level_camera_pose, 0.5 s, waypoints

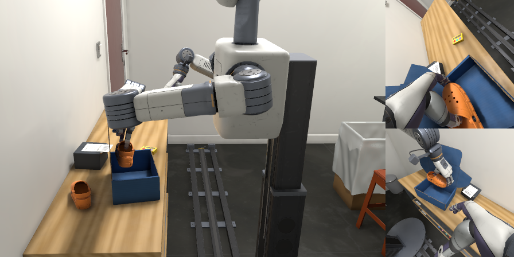R -56 483 1540, 33 88 -33, -91 20 -36, 96, tips 15 -12 123, 23 106 124, 6 106 125, -10 40 66, -21 39 60. L -246 567 1324, -15 93 -34, 28 -29 -91, 79, tips 15 -3 125, 24 -97 126, 7 -96 125, -10 -42 56, -22 -42 51. Base. Camera 730, 1 35 94, 100 -1 0
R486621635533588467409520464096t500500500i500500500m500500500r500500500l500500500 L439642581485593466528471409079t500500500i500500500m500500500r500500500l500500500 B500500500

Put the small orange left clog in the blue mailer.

R486621635533588467409521464096l500500501 L436658581483592465529471409064t500489501i499508501m500510500
